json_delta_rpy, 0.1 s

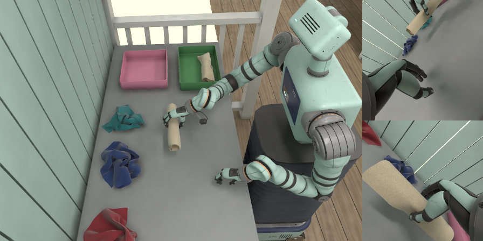R 548 -39 107, 26 0 -97, 97 0 26, 41, tips 13 9 105, 17 62 105, 3 63 106. L 339 201 37, 8 -2 -100, -96 26 -9, 27, tips 13 -20 104, 18 -59 106, 3 -60 105. Base. Camera 510 747 1067, 0 -65 -76, -100 2 -2

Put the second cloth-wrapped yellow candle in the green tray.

{"right": {"position": {"x": -0.4, "y": -0.2, "z": 0.2}, "grip": 0.33}, "left": {"position": {"x": -0.4, "y": -0.2, "z": 0.2}}, "base": {"forward": 1.0, "left": -4.3, "turn_left": 0.0}}
